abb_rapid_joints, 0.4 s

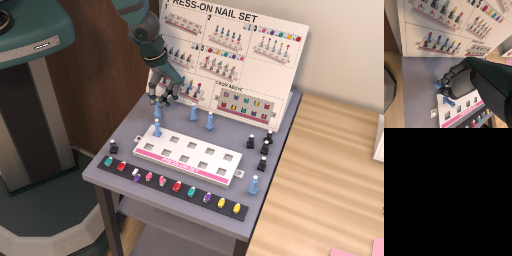R joints -52 38 119 7 -29, 333 343 57, 5 -41 -91, 22 90 -39, 9, tips 16 30 124, 24 54 126, 6 54 125. Torso joints 650. Base. Camera 1100 -26 828, -59 37 -72, 51 86 2
MoveAbsJ [-51.9,37.8,119.2,7.2,-28.6], vmax, fine, tool0;
g_MoveTo 8.9;
Set_thumb [15.6,30.2,124.4];
Set_index [24.0,54.4,125.7];
Set_middle [6.1,53.9,125.2];
Set_torso [650.0];
Set_base [0.0,0.0,0.0];

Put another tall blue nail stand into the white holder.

MoveAbsJ [-46.2,38.6,113.8,11.5,-18.6], vmax, fine, tool0;
g_MoveTo 4.0;
Set_thumb [15.5,33.5,124.0];
Set_index [24.0,52.0,124.7];
Set_middle [6.1,53.1,124.6];
Set_base [0.3,0.0,0.0];
